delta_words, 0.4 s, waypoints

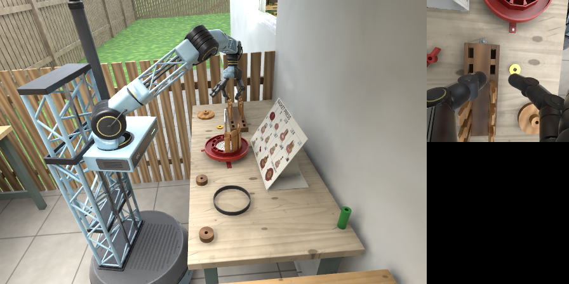R 77 621 1455, -7 93 -35, -99 -9 -5, 32, tips 0 -29 176, 30 117 163, 0 27 178, -30 124 157. Base. Camera 829, -3 54 84, 100 6 0

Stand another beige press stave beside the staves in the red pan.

R left 4 down 22 away 50 tipnear 4 tipright 1 open 1t500499500i500503497m500500500r500500500 B500500500
